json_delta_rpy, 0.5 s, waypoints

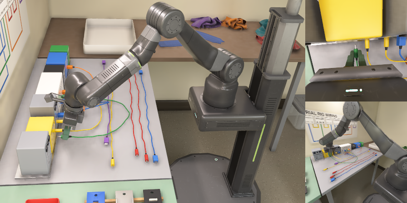R 721 247 848, 27 0 -96, 0 -100 0, 11. Base. Camera 564 1259 1689, -13 -82 -56, -99 11 6

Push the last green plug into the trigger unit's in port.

{"arm": {"position": {"x": 5.3, "y": 0.5, "z": -0.2}, "rotation": {"roll": 0.0, "pitch": 0.0, "yaw": 0.1}, "grip": 0.00}, "base": {"forward": 0.3, "left": 0.6, "turn_left": 0.0}}
